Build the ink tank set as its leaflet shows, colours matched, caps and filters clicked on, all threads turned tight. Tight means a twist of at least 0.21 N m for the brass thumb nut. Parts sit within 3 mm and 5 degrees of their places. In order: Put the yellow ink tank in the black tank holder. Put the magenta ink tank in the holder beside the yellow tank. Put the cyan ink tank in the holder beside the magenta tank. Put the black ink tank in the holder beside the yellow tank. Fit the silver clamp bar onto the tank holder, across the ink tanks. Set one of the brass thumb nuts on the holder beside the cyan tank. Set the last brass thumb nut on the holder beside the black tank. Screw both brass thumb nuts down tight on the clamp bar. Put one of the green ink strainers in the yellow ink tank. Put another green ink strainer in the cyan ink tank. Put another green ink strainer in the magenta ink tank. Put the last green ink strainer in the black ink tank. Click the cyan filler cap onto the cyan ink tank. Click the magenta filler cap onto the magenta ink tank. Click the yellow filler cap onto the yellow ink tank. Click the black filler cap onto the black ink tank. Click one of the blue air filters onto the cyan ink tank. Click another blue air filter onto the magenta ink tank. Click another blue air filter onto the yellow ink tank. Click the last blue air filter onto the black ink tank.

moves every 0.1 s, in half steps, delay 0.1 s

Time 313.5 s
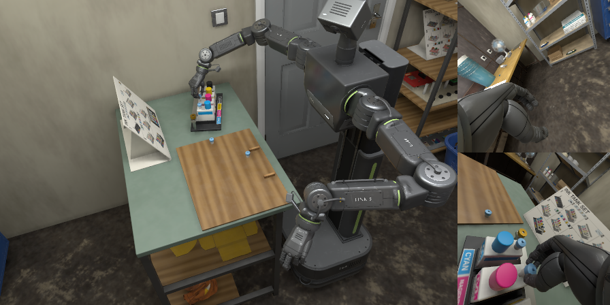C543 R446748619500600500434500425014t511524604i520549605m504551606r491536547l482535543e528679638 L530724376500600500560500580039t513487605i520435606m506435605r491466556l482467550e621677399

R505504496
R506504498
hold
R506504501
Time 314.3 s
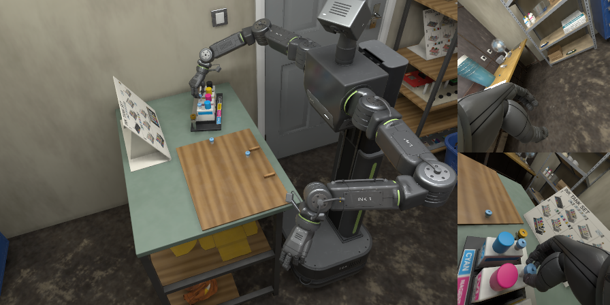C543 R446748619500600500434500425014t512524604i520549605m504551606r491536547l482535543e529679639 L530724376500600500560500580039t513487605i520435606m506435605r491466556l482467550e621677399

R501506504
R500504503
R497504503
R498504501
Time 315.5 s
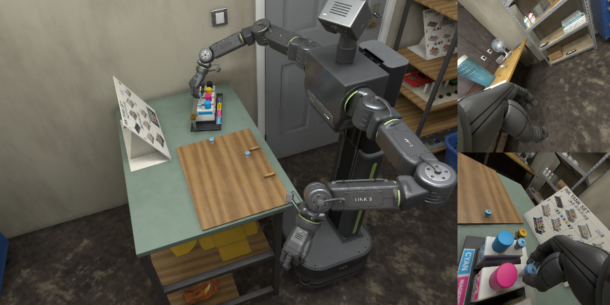C543 R446748619500600500434500425014t512524604i519549605m504550605r491536547l482535543e529679638 L530724376500600500560500580039t513487605i520435606m506435605r491466556l482467550e621677399

R503486500
R503484500
hold
Rt501517495i499492498m501491496
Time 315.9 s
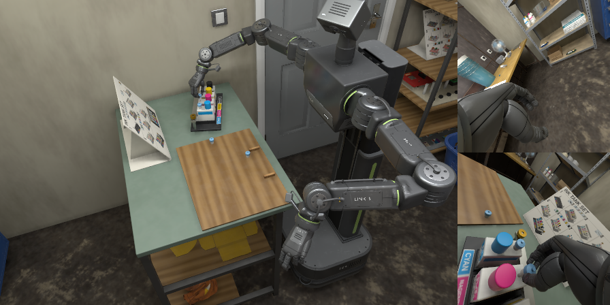C543 R446747619500600500434500425014t513523604i519549605m504550605r491536547l482535543e529679639 L530724377500600500560500580039t513487605i520435606m506435605r491466556l482467550e621677399

hold
hold
Rm500492496
R501500502
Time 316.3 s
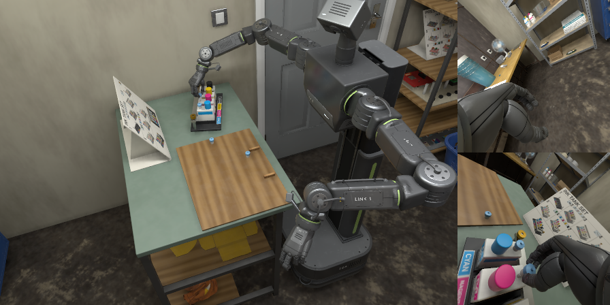C543 R446746619500600499434500425015t513523605i520550605m505550606r491536547l482535543e530678639 L530724377500600500560500580039t513487605i520435606m506435605r491466556l482467550e621677399

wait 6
R503500500
R502504499
R502508499
R502514499
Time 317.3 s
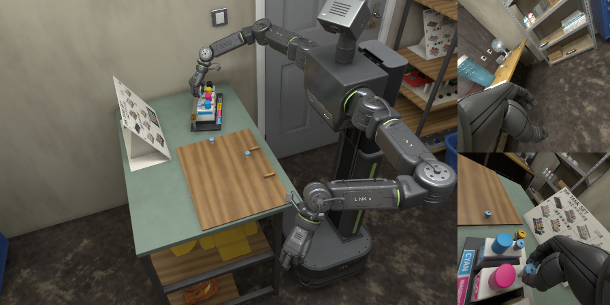C543 R446746619500600499434500425015t513523605i520550605m505551606r491536547l482535543e530679639 L530724377500600500560500580039t513487605i520435606m506435605r491466556l482467550e621677399

R503514500
R503512500
Rt500519494i498491496m500491496
Rt501521493i498490496m500490496
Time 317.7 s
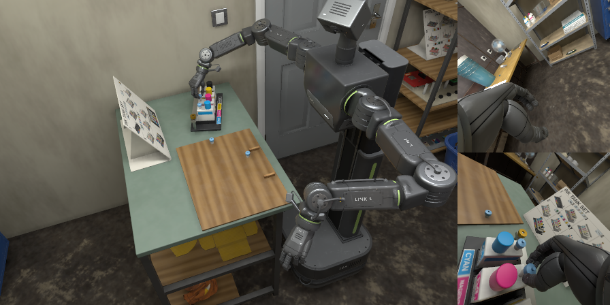C543 R446748619500600499434499425014t513523604i520550605m505551605r491536547l482535543e529679639 L530724376500600500560500580039t513487605i520435606m506435605r491466556l482467550e621677399

Rt502523492i498489496m499489495
Rt502524491
Rt503524491i498489495m499488494
Ri498488495m500487494
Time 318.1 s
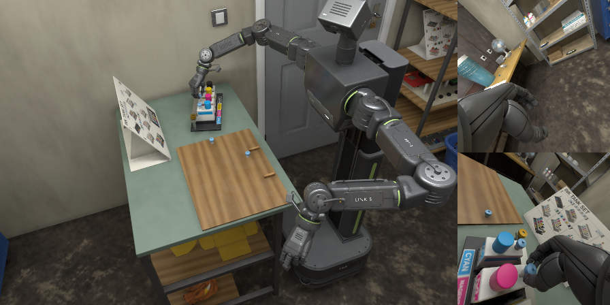C543 R446748619500600499434500425014t511524604i519550605m505551606r491536547l482535543e529679639 L530724376500600500560500580039t513487605i520435606m506435605r491466556l482467550e621677399

hold
R500506503
R498504501
hold
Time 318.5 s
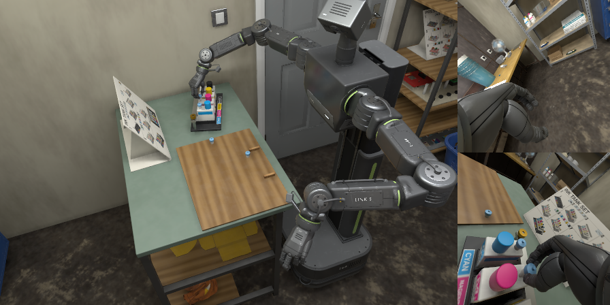C543 R446748619500600499434500425014t512524604i520550605m506551606r491536547l482535543e529679639 L530724376500600500560500580039t513487605i520435606m506435605r491466556l482467550e621677399

R502504499
hold
R503504497
R504504499
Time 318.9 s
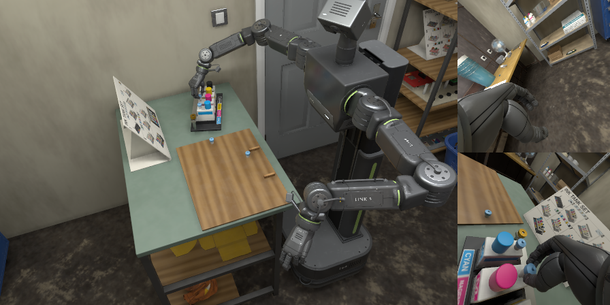C543 R446748619500600500434500425014t512524604i520549605m506551606r491536547l482535543e529679638 L530724376500600500560500580039t513487605i520435606m506435605r491466556l482467550e621677399

R506504501
R507504502
Rt505523491m498487494
R505504503
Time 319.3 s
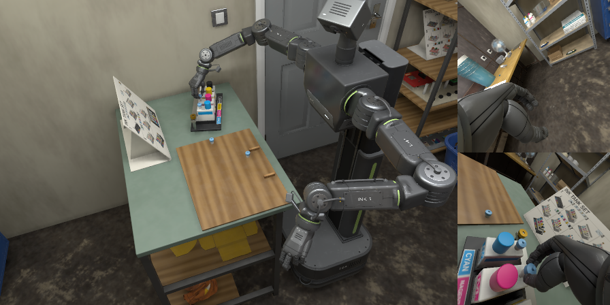C543 R446748619500600500434500425014t511524604i520549605m506551606r491536547l482535543e529679639 L530724376500600500560500580039t513487605i520435606m506435605r491466556l482467550e621677399

R504504505
R502504506
R499504506
Rt503519494i498490496m500488495
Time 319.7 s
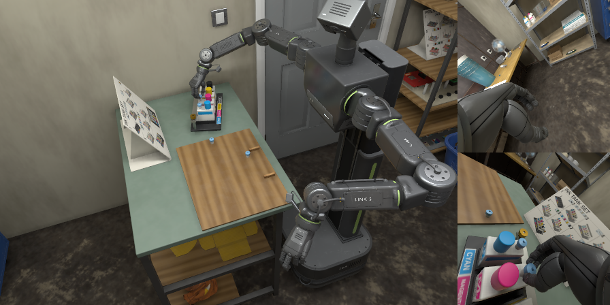C543 R447748619500600499434500425014t513524604i520550605m505551606r491536547l482535543e529679639 L530724376500600500560500580039t513487605i520435606m506435605r491466556l482467550e621677399

R498498501t502516496i498491497m500490496
R499498498t501516495m500491496
R497498497t500517495
R500500497
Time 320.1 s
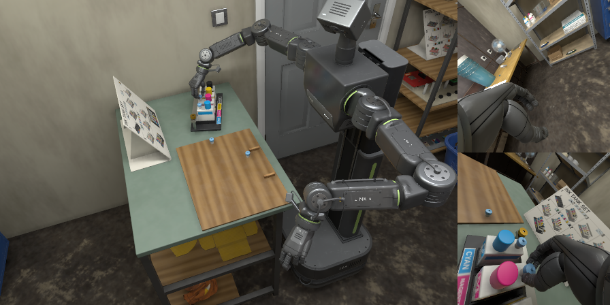C543 R446749619500600499434500425015t514523604i519550605m505550606r491536547l482535543e529679639 L530724377500600500560500580039t513487605i520435606m506435605r491466556l482467550e621677399

R503502497
Rt500519494
Rt501522493i499490496m499490495
Rt500518494i499492497m500492496
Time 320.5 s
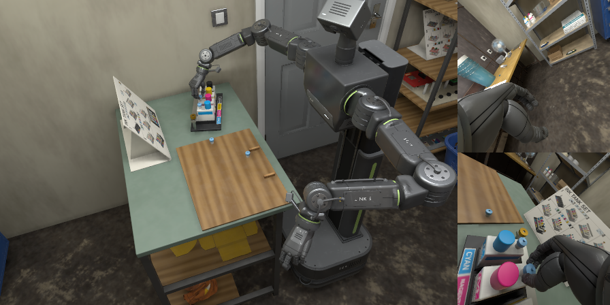C543 R446749619500600499434500425015t514523604i519550605m505550606r491536547l482535543e529679639 L530724377500600500560500580039t513487605i520435606m506435605r491466556l482467550e621677399

hold
Rm500492496
hold
hold
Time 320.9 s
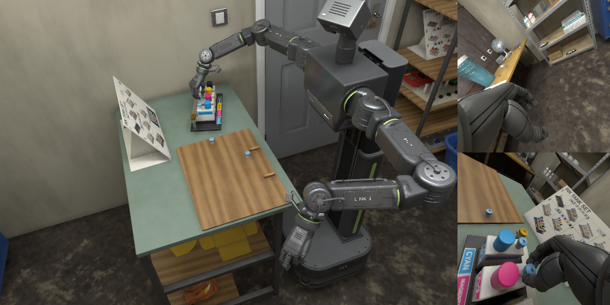C543 R446749619500600499434500425015t513523604i520549605m506551606r491536547l482535543e529679639 L530724377500600500560500580039t513487605i520435606m506435605r491466556l482467550e621677399

hold
R502506499
R502512499
R502518499
R500520500
R501520502t501519494i498492497
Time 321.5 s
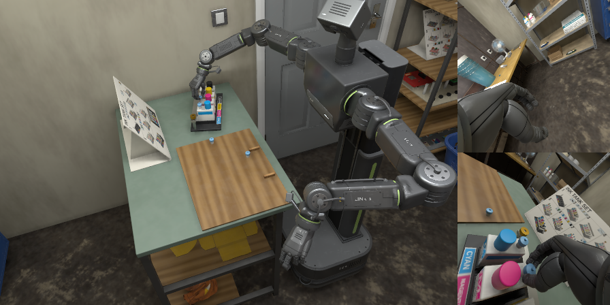C543 R446750619500600499434500425015t513523604i520549605m506550605r491536547l482535543e528679638 L530724377500600500560500580039t513487605i520435606m506435605r491466556l482467550e621677399

R501522502t502522493i498491497m499491496
R501522502t502524492m499490496
Rt502525491i498490496
R500512503m499489495
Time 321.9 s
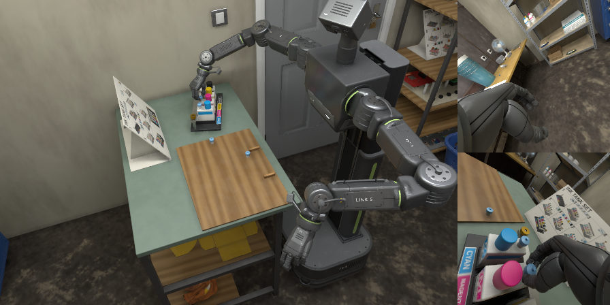C543 R446751619500600499434499425014t513522604i519548605m505550604r491536547l482535543e528680638 L531724376500600500560500580039t513487605i520435606m506435605r491466556l482467550e621677399

R500504503
R500496503
R500488503
hold
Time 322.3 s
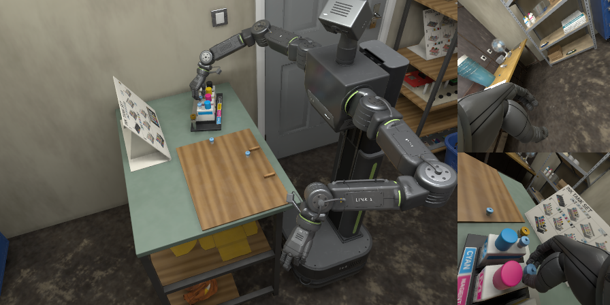C543 R447751619500600500434500425014t513522604i519548605m505549604r491536547l482535543e528680638 L530724376500600500560500580039t513487605i520435606m506435605r491466556l482467550e621677399

hold
hold
hold
hold
Rt501513497i499494498m500494498
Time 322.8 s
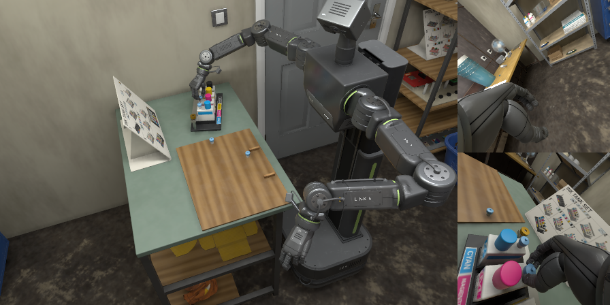C543 R447750619500600499434500425014t513523604i519549605m505550605r491536547l482535543e529680638 L530724377500600500560500580039t513487605i520435606m506435605r491466556l482467550e621677399

R500494500t500499500i500499500m500499500
Ri500501500m500501500
R500494500t500499500i500502500m500501500
R501488502t500499499m500502499
R503478497t500498500i500503500m500503500
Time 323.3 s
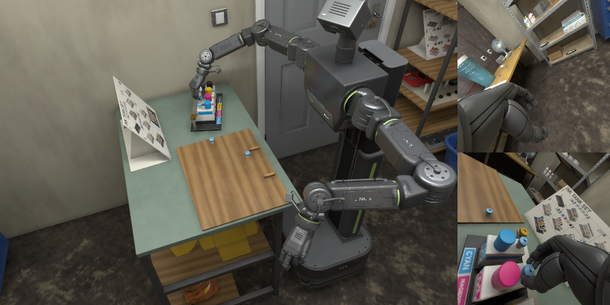C543 R446750619500600499434500425019t513520605i519551605m505551606r491536547l482535543e529679639 L530724377500600500560500580039t513487605i520435606m506435605r491466556l482467550e621677399

R511456488500496500500t500493500i500510500m500510500r500500502l500500501
R524440470500488500500t500489500i500515500m500515500r500499503l500498504
R545444439500476500500t500493500r500498506l500499503
R564462405500464500500i500507500
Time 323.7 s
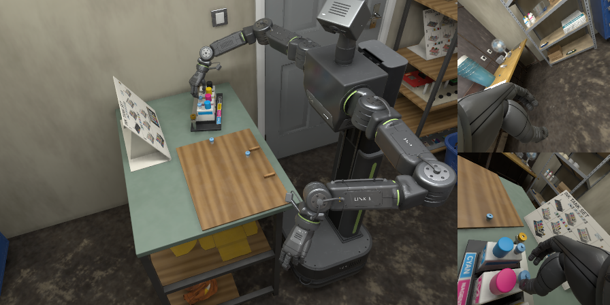C543 R448743617500600499436500423039t513512605i520563605m505563605r492535549l482534545e531679640 L530724377500600500560500580039t513487605i520435606m506435605r491466556l482467550e621677399

R568482381500456500500r500500503l500500501
R563494367500450500500t500501500r500500502l500500501
R558506360500448500500r500500502l500500501
R560516359499446498500l501500501e465492480 Le500500500
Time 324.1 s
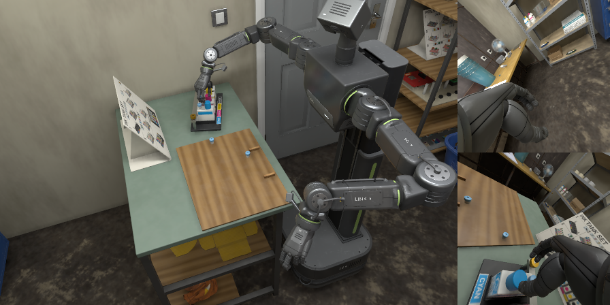C543 R457740599499600500454500411044t513511604i520567605m505567605r492534554l481534547e534678642 L530724377500600500560500580039t513487605i520435606m506435605r491466556l482467550e621677399

R567530361499450498500l501500501
R575540365499452498500r500500501l500500501
R582546370499454498500l500500501
R586550371499456498500l500500501
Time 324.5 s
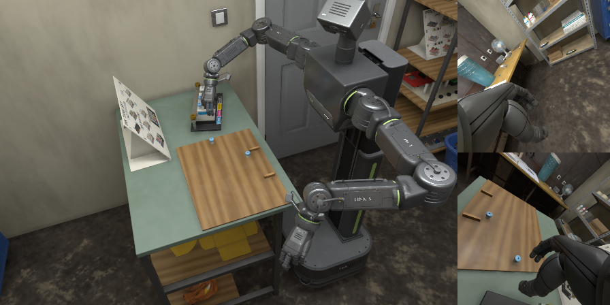C543 R466744578500600500479500402043t513511604i520567605m505567605r492534555l482534548e529677639 L530724376500600500560500580039t513487605i520435606m506435605r491466556l482467550e621677399

R590552373499456498500
R594552375497456500500l500500501e442506455
R602550381497456500500e443508451
R608548389497458500500e442508446
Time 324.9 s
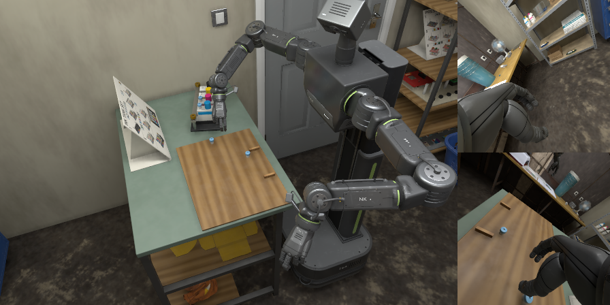C543 R479752559500600500502500400043t513511604i520567605m505567605r492534555l482533549e522678634 L530724376500600500560500580039t513487605i520435606m506435605r491466556l482467550e621677399

R612546397499460498500e443508444
R610546404499462498500l501499500
R594546419499468498500
R572544440497476500500
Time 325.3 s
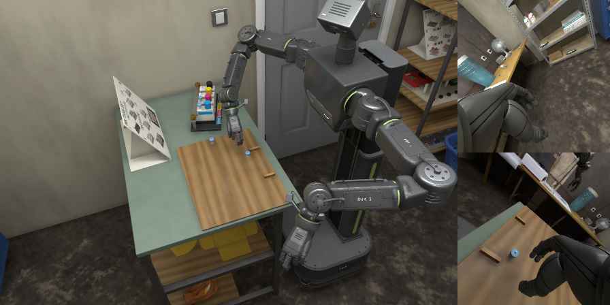C543 R495760543500600500523500403043t513511604i520567605m505567605r492534556l482533550e513679626 L530724376500600500560500580039t513487605i520435606m506435605r491466556l482467550e621677399

R546534464498486501500
R524520482498492501500
hold
hold
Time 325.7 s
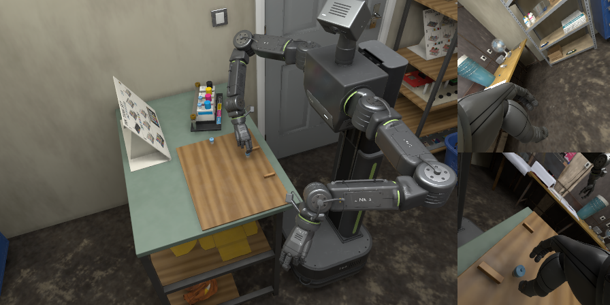C543 R503765537500600500531500405043t513511604i520567605m505567605r492534556l482533550e508682619 L530724376500600500560500580039t513487605i520435606m506435605r491466556l482467550e621677399

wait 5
R501500502
hold
hold
R506518501t500505500i500495500m500495500
R508534501
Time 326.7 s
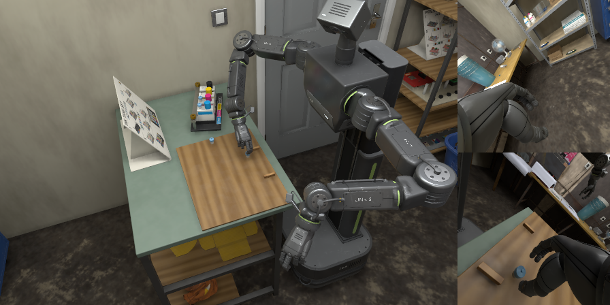C543 R503765536500600500532500405043t513511604i520567605m505567605r492534556l482533550e508682619 L530724376500600500560500580039t513487605i520435606m506435605r491466556l482467550e621677399

R508544501t500505500i500495500m500495500
R504542502t499504500i500495500m500495500
R501530502t499504500i500495500m500495500
R501516502t500504500i500495500m500495500
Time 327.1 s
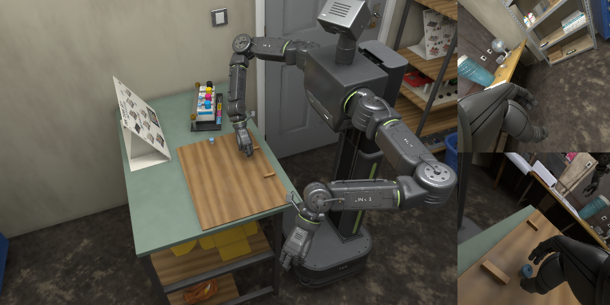C543 R504771536500600500532500405030t513517605i520560605m505560605r492534556l482533550e507685617 L530724376500600500560500580039t513487605i520435606m506435605r491466556l482467550e621677399

Rt500504500i500495500m500495500
Rt500504500i500495500m500495500
Rt500505500i500495500m500495500
Rt500505500i500494500m500495500
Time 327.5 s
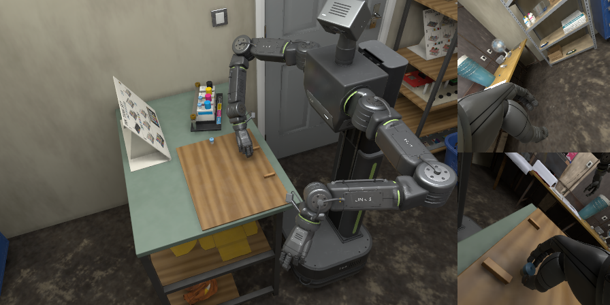C543 R504773536500600500532500405020t513522605i520554606m505554605r492534556l482533550e507686617 L530724376500600500560500580039t513487605i520435606m506435605r491466556l482467550e621677399

Rt500500499i500498500m500495500
Rt500505499i500497499m500498499
Rt501515495i499493497m500495497r500500498l500501499
Rt502523492i499490496m500493495l500500498
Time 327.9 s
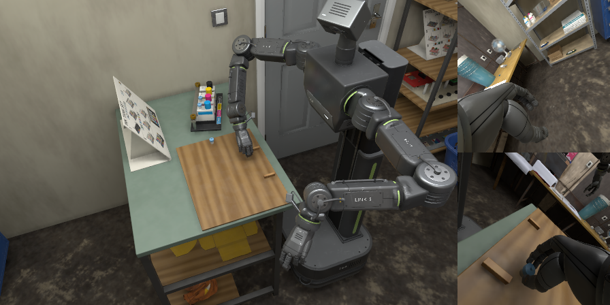C543 R504773536500600500532500405017t512522605i520552606m505551605r492534555l482533550e507686617 L530724376500600500560500580039t513487605i520435606m506435605r491466556l482467550e621677399

Rm500492496r500500497
Ri498490496m499491496l501500498
R501496502t503520493i497489496r500500498l501501498
R498480504m499490496r500500498
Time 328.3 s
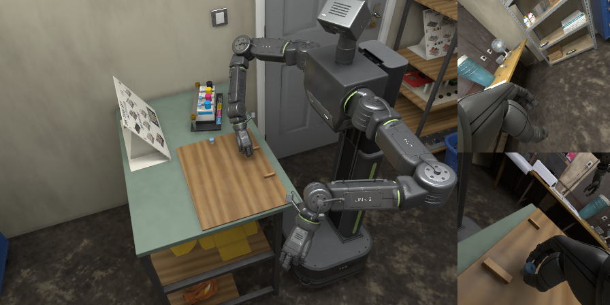C543 R504773536500600500532500405014t512525604i520552605m505552605r492534553l483533547e507686617 L530724376500600500560500580039t513487605i520435606m506435605r491466556l482467550e621677399

R492462509500502500500t503521493i498488496r500500498l500500498e507476515
R471444524500508500500r500500498l500500498
R448436544500516500500t503522492r500500498
R424436566500524500500r500500498l500501498
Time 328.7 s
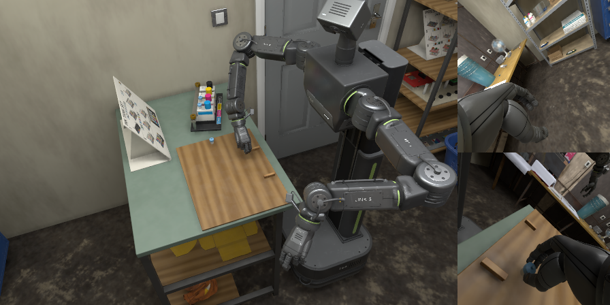C543 R501767538500600500530500405014t512525604i520552605m505551605r492534550l482533545e508683618 L530724376500600500560500580039t513487605i520435606m506435605r491466556l482467550e621677399

R412438581500528500500i498487495m500490495r500501498
R408442595500530500500
R410442601500530500500
R412442607500530500500
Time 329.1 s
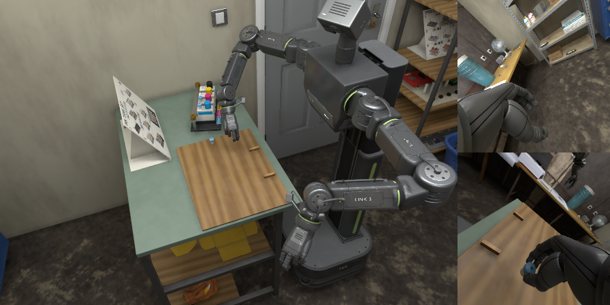C543 R488758550500600500516500401014t512525604i521551605m505551605r492534548l482534543e515680627 L530724376500600500560500580039t513487605i520435606m506435605r491466556l482467550e621677399

R417442610500532500500t504523492r500501499l500501500
R423442614500532500500
R428442617500532500500
R432440619502532499500
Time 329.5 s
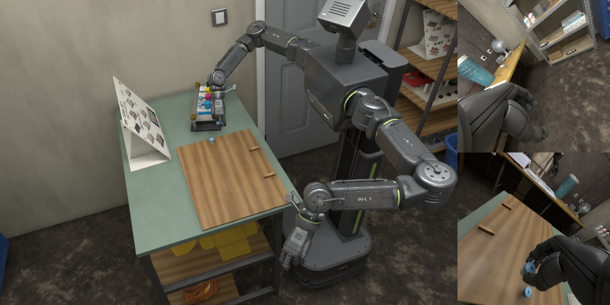C543 R475749566500600499499499400014t513525604i521551605m505551605r492535547l482535543e523679635 L530724376500600500560500580039t513487605i520435606m506435605r491466556l482467550e621677399

R436440621502532499500
R439442624502534499500
R444448627501536502500
R462462633501540502500
